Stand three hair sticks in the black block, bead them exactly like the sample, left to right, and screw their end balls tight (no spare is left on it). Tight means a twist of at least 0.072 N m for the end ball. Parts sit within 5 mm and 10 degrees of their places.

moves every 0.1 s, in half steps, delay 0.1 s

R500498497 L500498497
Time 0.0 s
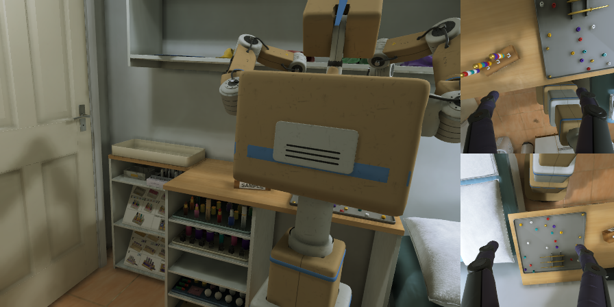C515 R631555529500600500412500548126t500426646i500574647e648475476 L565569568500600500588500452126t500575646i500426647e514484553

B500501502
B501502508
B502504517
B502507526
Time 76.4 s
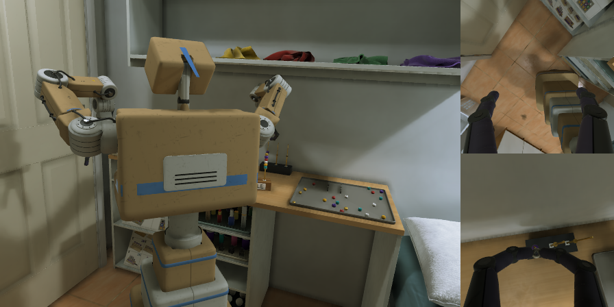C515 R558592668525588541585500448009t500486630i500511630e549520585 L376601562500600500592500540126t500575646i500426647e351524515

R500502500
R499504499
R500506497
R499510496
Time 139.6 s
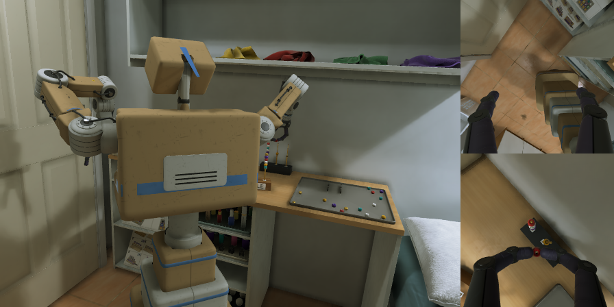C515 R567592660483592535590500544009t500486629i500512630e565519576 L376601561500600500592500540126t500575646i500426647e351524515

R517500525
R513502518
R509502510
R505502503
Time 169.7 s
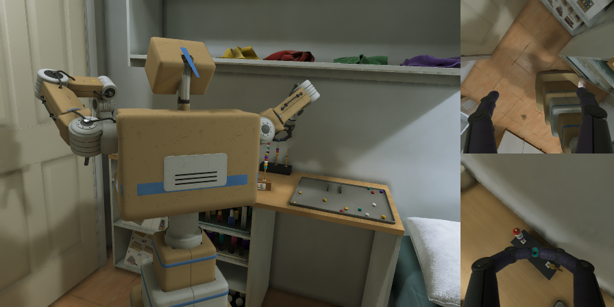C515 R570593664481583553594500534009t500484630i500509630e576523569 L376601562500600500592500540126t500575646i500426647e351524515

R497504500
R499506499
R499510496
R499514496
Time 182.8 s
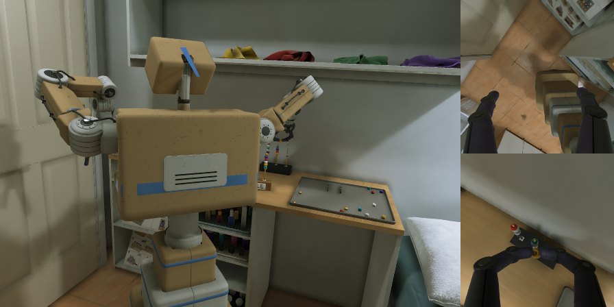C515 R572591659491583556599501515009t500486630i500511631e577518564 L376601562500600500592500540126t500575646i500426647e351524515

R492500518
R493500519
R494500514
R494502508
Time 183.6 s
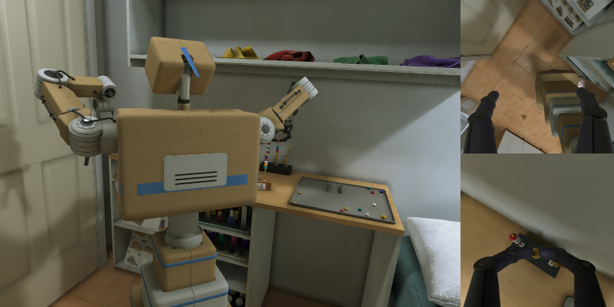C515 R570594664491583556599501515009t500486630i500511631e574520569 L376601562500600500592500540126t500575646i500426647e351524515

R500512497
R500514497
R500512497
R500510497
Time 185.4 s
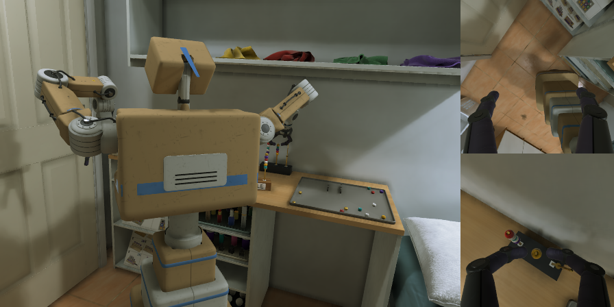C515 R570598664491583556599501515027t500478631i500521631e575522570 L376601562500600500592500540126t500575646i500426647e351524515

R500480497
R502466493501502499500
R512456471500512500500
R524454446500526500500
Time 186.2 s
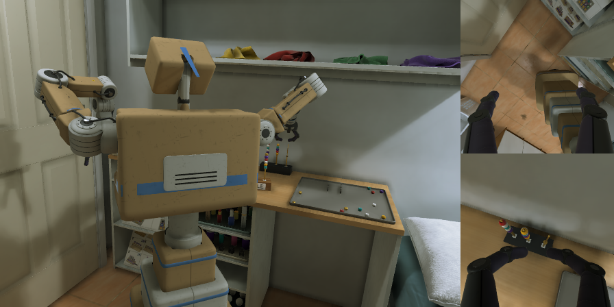C515 R580590648508582556599500485027t500478631i500521631e581514553 L376601561500600500592500540126t500575646i500426647e351524515

R550518399497552500500
R550522399497552500500
R550524402499552499500
R553526400499554499500
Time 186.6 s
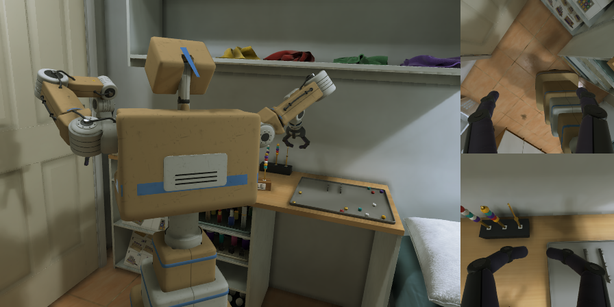C515 R591594627528582549587501450027t500478631i500521631e584512543 L376601562500600500592500540126t500575646i500426647e351524515

R552526402499554499500
R550526402497552500500
R550526402497552500500
R550524402499552499500
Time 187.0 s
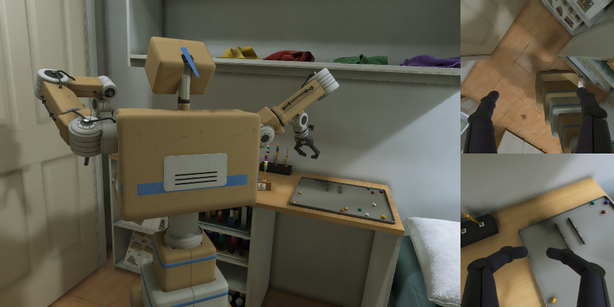C515 R602600607544583535562500422027t500478631i500521631e584511539 L376601562500600500592500540126t500575646i500426647e351524515

R551524401499552499500
R550524402500552500500
R550526402500552500500
R549526405497550500500
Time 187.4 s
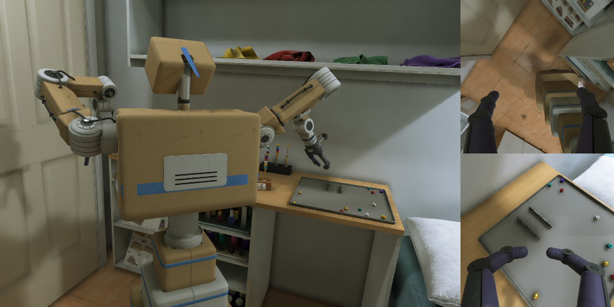C515 R613606586554583517529501404027t500478631i500521631e584511536 L376601561500600500592500540126t500575646i500426647e351524515

R551524404497552500500
R551526401499552499500
R548524404499552499500
R548524406500550500500
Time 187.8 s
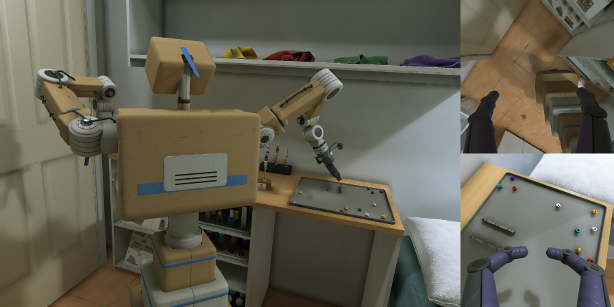C515 R624613566556582495492500400027t500478631i500521631e586513535 L376601562500600500592500540126t500575646i500426647e351524515

R549528405500548500500
R548534406500544500500
R537538427499538499500
R524542449499530499500
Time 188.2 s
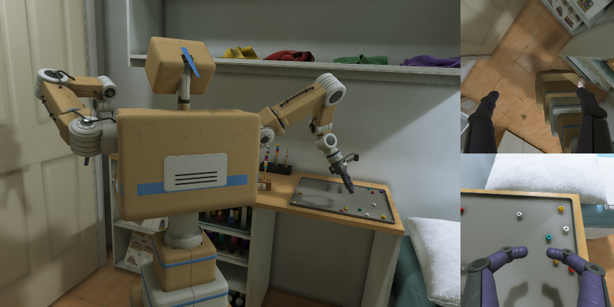C515 R635620546551583477459500409027t500478631i500521631e589518534 L376601561500600500592500540126t500575646i500426647e351524515

R510534475500516500500
R502522490500506500500
R499510496
hold
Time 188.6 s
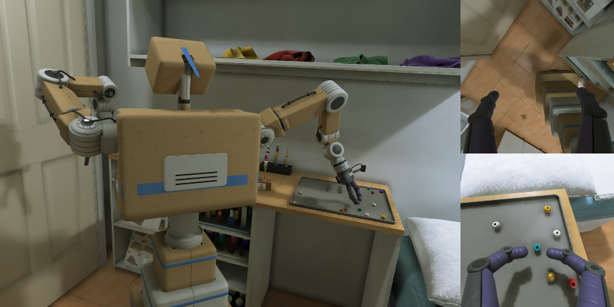C515 R637626542549582471450500414027t500478631i500521631e592522536 L376601562500600500592500540126t500575646i500426647e351524515

hold
R500498500
hold
hold
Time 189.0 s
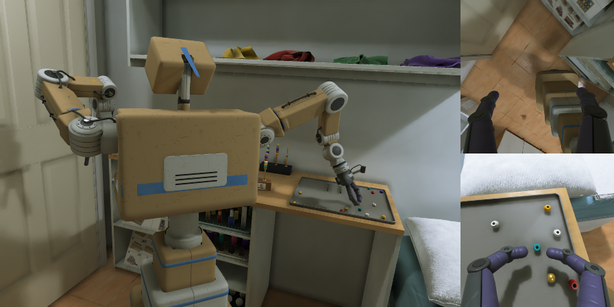C515 R637627542549582471450499414027t500478631i500521631e592522536 L376601562500600500592500540126t500575646i500426647e351524515

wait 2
R502498496
R505500493
R505504493
R505508493
R506514495
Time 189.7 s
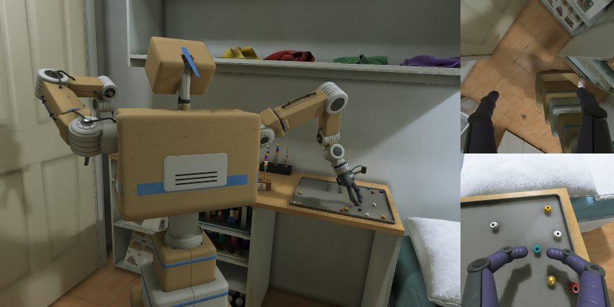C515 R638628541549582471450499414027t500478631i500521631e592523537 L376601561500600500592500540126t500575646i500426647e351524515

R506518495
R503520495
R500516497
R499510499
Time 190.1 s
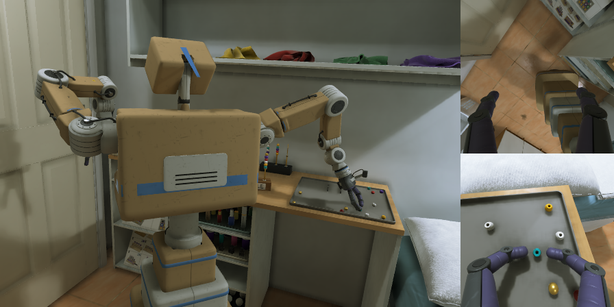C515 R639632541549582471450499414027t500478631i500521631e593526538 L376601562500600500592500540126t500575646i500426647e351524515

R500504497
hold
hold
Rt500507500i500495500
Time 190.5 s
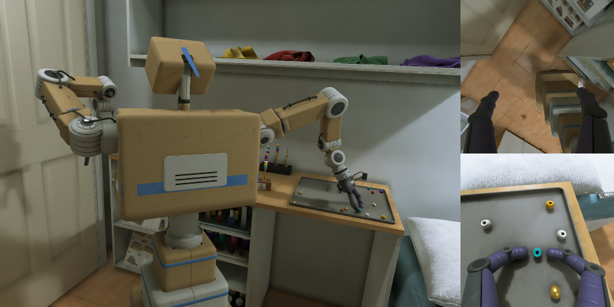C515 R639634541549582471450499414027t500478631i500521631e593527538 L376601561500600500592500540126t500575646i500426647e351524515

hold
Rt500506499i500495500
Rt500503499i500495500
Ri500495500
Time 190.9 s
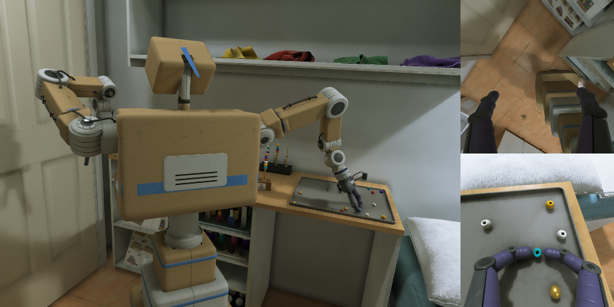C515 R639634541549582471450500414014t500485630i500516631e593527538 L376601562500600500592500540126t500575646i500426647e351524515

Rt500502500i500495500
Rt500500501i500497500
Rt500500499i500497498
Rt500502497i500495496
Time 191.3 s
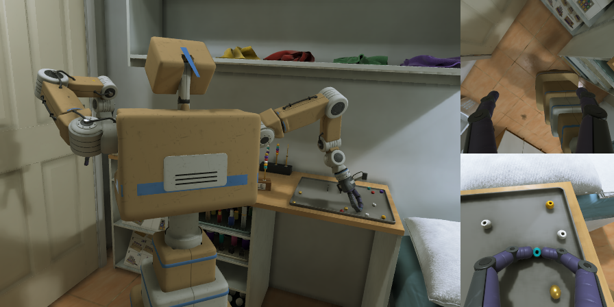C515 R639634541549582471450500414011t500485630i500513631e593527538 L376601562500600500592500540126t500575646i500426647e351524515

Rt500504496i500493495
Rt500504498
Rt500505499i500493498
Rt500504499
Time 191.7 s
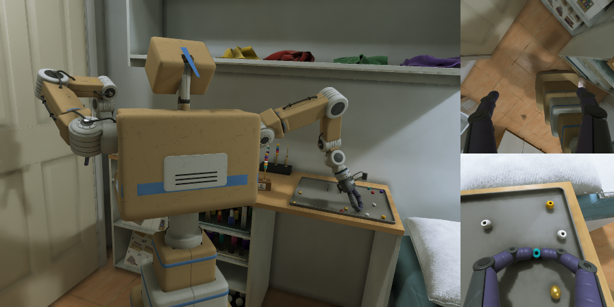C515 R639634541549582471450500414009t500486629i500512630e593527538 L376601562500600500592500540126t500575646i500426647e351524515

Ri500493497
Rt500505498i500492496
hold
hold
R499498499
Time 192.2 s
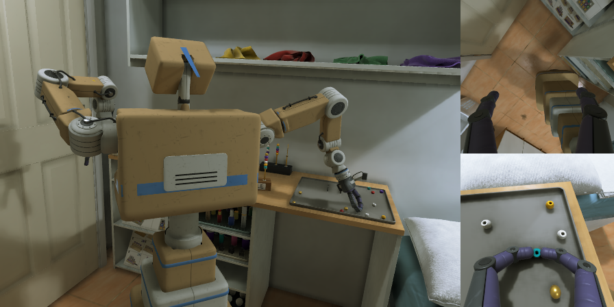C515 R639634541549582471450500414009t500487630i500512630e593527538 L376601562500600500592500540126t500575646i500426647e351524515

hold
hold
R499496499
R499492499
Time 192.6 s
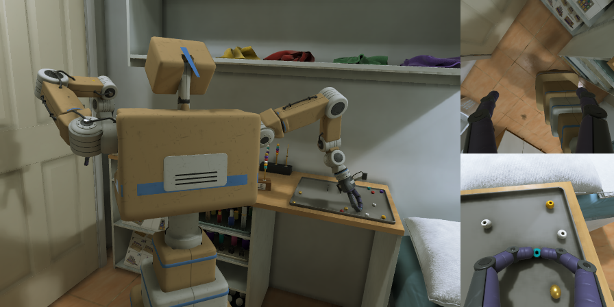C515 R639634541549582471450500414009t500487630i500512630e593527538 L376601562500600500592500540126t500575646i500426647e351524515

R500486497
R499480496t500504498i500493497
R499472499t500502499i500496498e497488487
R496466504500496500500
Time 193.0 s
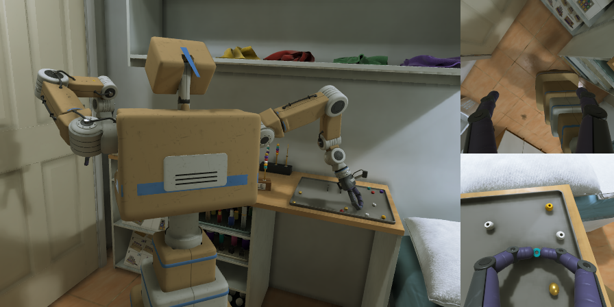C515 R639630541549582471450499414009t500486630i500512631e593525537 L376601562500600500592500540126t500575646i500426647e351524515

R486458529500482500500
R473452554500468500500
R462452577500456500500
R458460585500450500500
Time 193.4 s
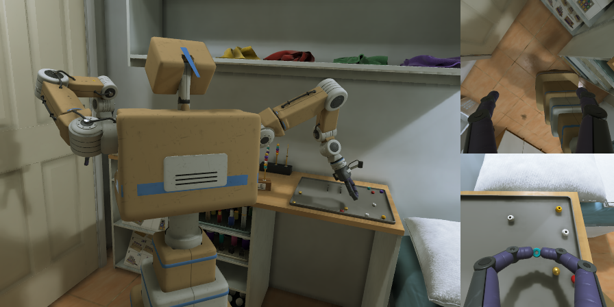C515 R634621552554582482469499405010t500486630i500512631e589518535 L376601562500600500592500540126t500575646i500426647e351524515

R458464591500446500500t500503498i500495497
R456466592500446500500t500504498i500494497
R456466592501446501500i500493497
R456464592501446501500t500505497i500493496
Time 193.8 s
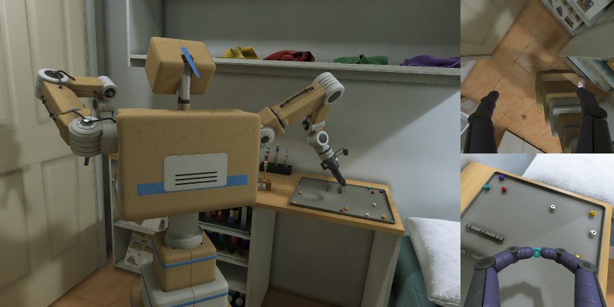C515 R625614572557582503507499400009t500486630i500512631e587514536 L376601562500600500592500540126t500575646i500426647e351524515

R456464592501446501500i500492496e496494496
R456464592501446501500e500498497
R456464592501446501500e501500499
R456464592503446500500
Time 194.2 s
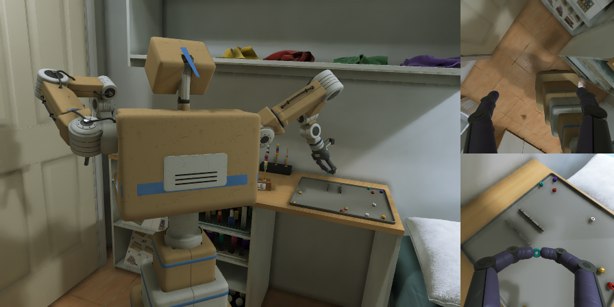C515 R616607592551583524545499410009t500487629i500512631e586512535 L376601562500600500592500540126t500575646i500426647e351524515

R455466591503446500500
R456464592501446499500t500504498
R457464590500446500500
R457464590501446501500t500505498
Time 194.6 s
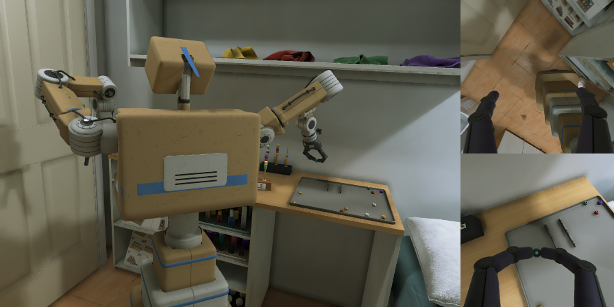C515 R606601612538583542575499434009t500487629i500512631e586513537 L376601562500600500592500540126t500575646i500426647e351524515

R455464591501446501500t500504498
R456464592501448501500t500505498
R455464594501450501500t500504498
R456466592503452500500t500505498
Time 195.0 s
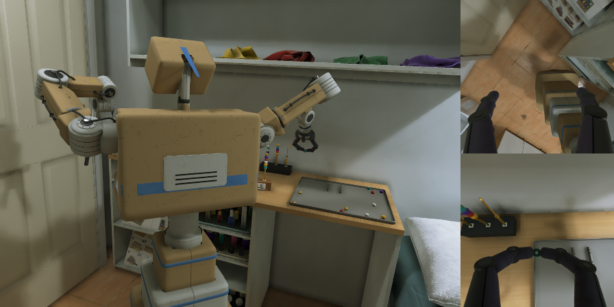C515 R597594633519583552594500466009t500487630i500512631e586515544 L376601562500600500592500540126t500575646i500426647e351524515

R458470588503452500500
R461476580503452500500
R471484558501462501500
R481492536501472501500
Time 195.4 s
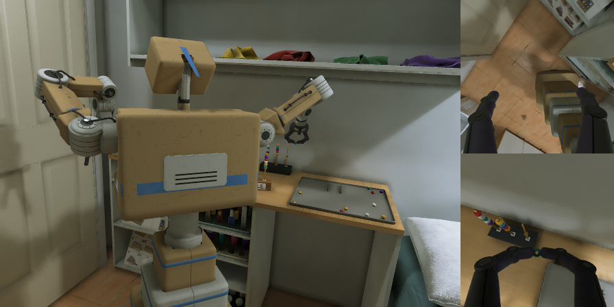C515 R588590650501583556600500498009t500487630i500512631e583518555 L376601562500600500592500540126t500575646i500426647e351524515

R491498516503484500500t500504498
R496502504t500502499i500495498
R499504499i500496498
R499504496
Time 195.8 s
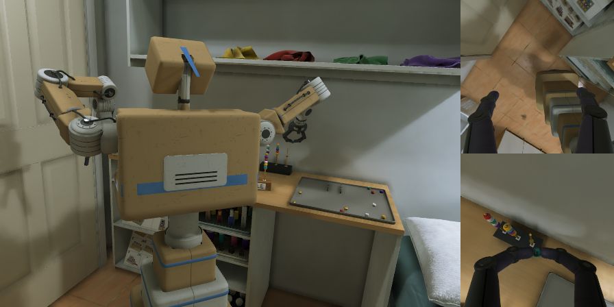C515 R587591652497583556600500505009t500486630i500512631e583519557 L376601561500600500592500540126t500575646i500426647e351524515

hold
R499498496
hold
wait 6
R495496507
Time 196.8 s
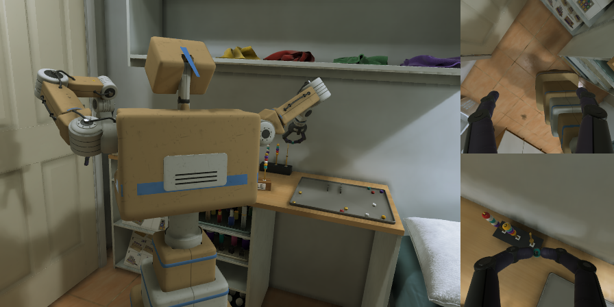C515 R587591652497582557600500505009t500486630i500512631e583520557 L376601562500600500592500540126t500575646i500426647e351524515

R489496518
R483500529
R482500534
R486502526
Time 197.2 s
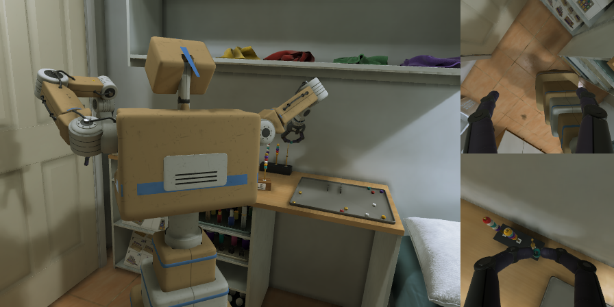C515 R585592657497583556600500505009t500486630i500512631e579520563 L376601562500600500592500540126t500575646i500426647e351524515

R491502514
R496502504
R497502500
R499504499
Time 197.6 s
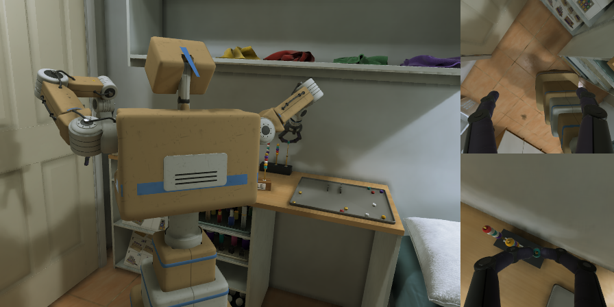C515 R583593661497583556600500505009t500486630i500512631e578521565 L376601562500600500592500540126t500575646i500426647e351524515

R499510496
R499518496
R500526494
R499536493
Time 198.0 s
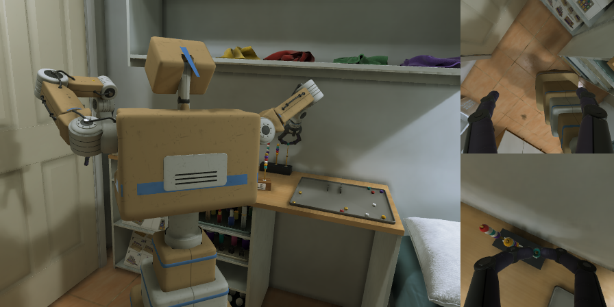C515 R583597661497582556600500505009t500486630i500512631e579523566 L376601562500600500592500540126t500575646i500426647e351524515

R498544491
R499544493
R499540493
R499528493
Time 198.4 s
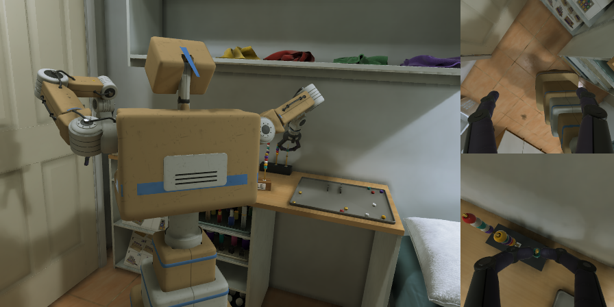C515 R583606660497583556600500505009t500486630i500512631e581528567 L376601562500600500592500540126t500575646i500426647e351524515

R500514494
R499504496
hold
hold
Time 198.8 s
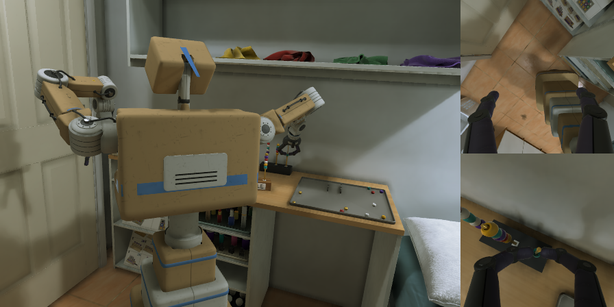C515 R583610660497582557600500505009t500486630i500512631e581529567 L376601562500600500592500540126t500575646i500426647e351524515

hold
Rt500501499i500498499
Rt500499500i500499500
Rt500498500i500502500
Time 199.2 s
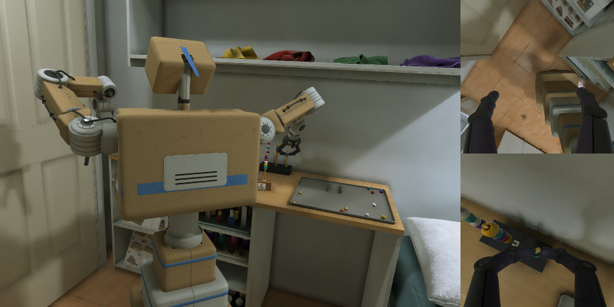C515 R583610660497582556600500505010t500485630i500512631e581529567 L376601562500600500592500540126t500575646i500426647e351524515

Rt500496500i500504500
Rt500492501i500509499
Rt500494500
Rt500497500i500505500
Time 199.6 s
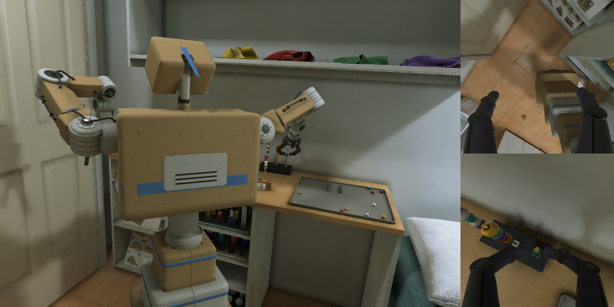C515 R583610660497582556600500505024t500479631i500519630e581529567 L376601562500600500592500540126t500575646i500426647e351524515

hold
hold
hold
R499488496
R499474496
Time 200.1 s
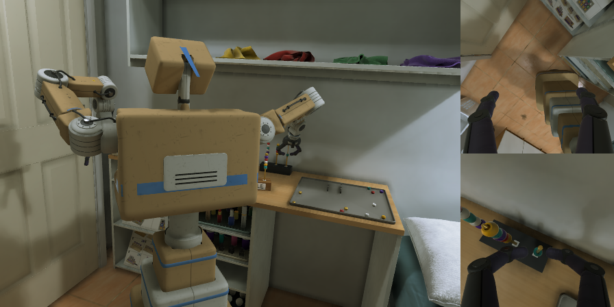C515 R583610660497582556600500505026t500478630i500521631e581529567 L376601562500600500592500540126t500575646i500426647e351524515

R499448496
R500420494
R508410479497502500500
R521418454496510501500
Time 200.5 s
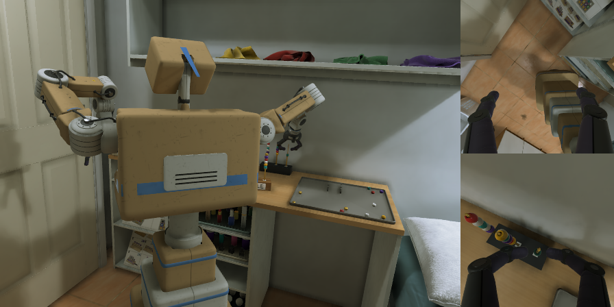C515 R583598659497582557600500505026t500478630i500521631e580521563 L376601562500600500592500540126t500575646i500426647e351524515

R535446428493516504500e516474448
R546480411491520505500
R551506401490522504500
R551518401491520502500
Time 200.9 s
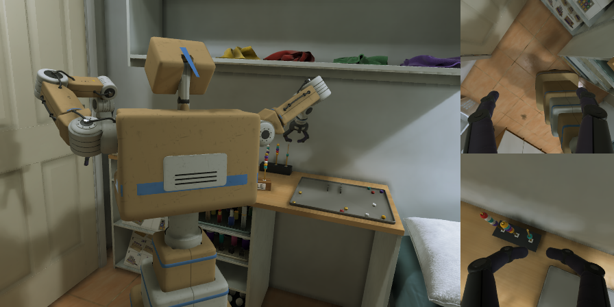C515 R591590644501585553600503494026t500478630i500521631e585518550 L376601561500600500592500540126t500575646i500426647e351524515

R551522398491520502500
R551522398491520502500
R551522398490522504500
R550522399490522504500
